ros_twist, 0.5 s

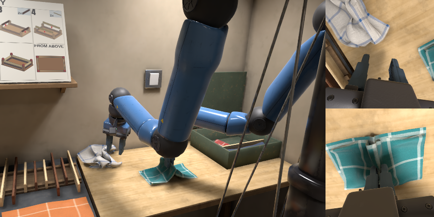R 452 75 49, 0 0 -100, 2 -100 0, 7. L 545 269 102, 20 1 -98, -63 -77 -14, 40. Base. Camera -424 577 549, 85 -45 -26, -45 -89 5

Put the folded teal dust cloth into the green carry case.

right_twist: {linear: {x: 0.004, y: -0.009, z: 0.066}, angular: {x: 0.05, y: -0.02, z: 0.00}}
right_gripper: {position: 0.007}
left_twist: {linear: {x: 0.000, y: 0.000, z: 0.000}, angular: {x: 0.00, y: 0.00, z: 0.00}}
left_gripper: {position: 0.040}
cmd_vel: {linear: {x: 0.000, y: 0.000}, angular: {z: 0.000}}
